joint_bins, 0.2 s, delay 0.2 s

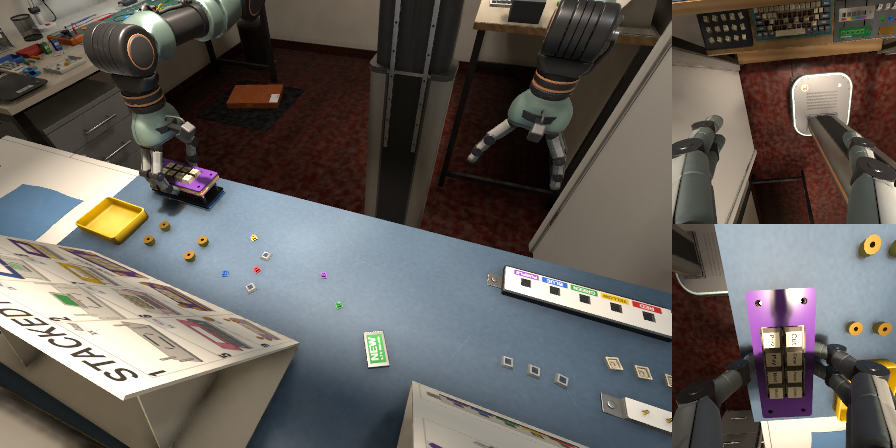R joints -4 19 99 19 -94 3, 401 -337 51, 2 0 -100, 100 -1 2, 53, tips 0 -35 145, 12 35 147, -12 35 147. L joints -46 12 132 9 -85 90, 173 263 62, -1 -1 -100, -13 -99 1, 126, tips 0 75 145, 12 -74 147, -12 -74 147. Torso joints 902. Base. Camera 757 152 471, -61 -27 -75, -37 93 -3

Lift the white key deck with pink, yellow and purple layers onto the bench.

129 130 132 130 124 129 77 128 128 128 128 128 128 128 128 128 128 128 128 128 128 128 255 128 128 128 128 128 128 128 128 128 128 128 128 128
